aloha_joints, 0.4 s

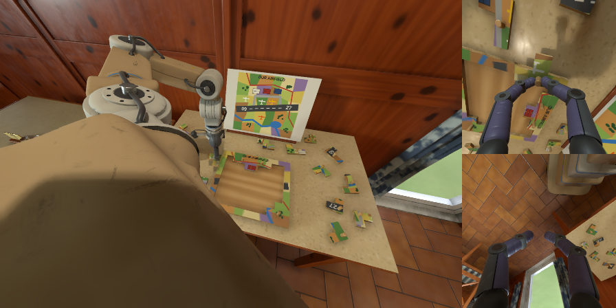R joints 142 49 -121 120 -84 32 64, 320 -341 318, 0 0 -100, 0 100 0, 18, tips 0 -17 146, 0 17 147. L joints 74 87 -94 125 -73 -12 11, 219 461 83, 0 0 -100, 41 91 0, 6, tips 0 11 146, 0 -12 147. Torso joints 530. Base. Head 59 51. Camera 56 66 614, 32 54 -78, 86 -51 0
[1.291, 1.527, -1.636, 2.176, -1.276, -0.211, 0.190, 0.05, 0.000, 0.011, 0.146, 0.000, -0.012, 0.147, 2.487, 0.863, -2.114, 2.097, -1.458, 0.565, 1.110, 0.14, 0.000, -0.017, 0.146, 0.000, 0.017, 0.147, 0.530, 0.000, 0.000, 0.000, 1.037, 0.895]

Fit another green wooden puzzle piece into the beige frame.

[1.426, 1.440, -1.772, 2.196, -1.290, -0.219, 1.018, 0.00, 0.000, 0.001, 0.141, 0.000, 0.004, 0.139, 2.484, 0.865, -2.111, 2.099, -1.460, 0.563, 1.110, 0.14, 0.000, -0.018, 0.146, 0.000, 0.017, 0.147, 0.531, 0.000, 0.000, 0.000, 1.037, 0.895]
